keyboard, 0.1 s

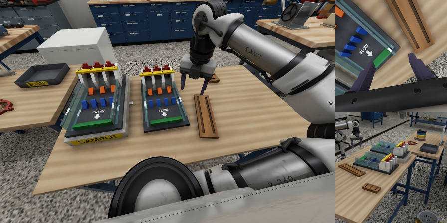R 100 297 355, -1 100 1, 92 1 -39, 70. Base. Head -10 52. Camera 509, 0 78 62, 100 0 0

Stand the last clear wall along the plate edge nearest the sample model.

> d9 f5 s2 e1
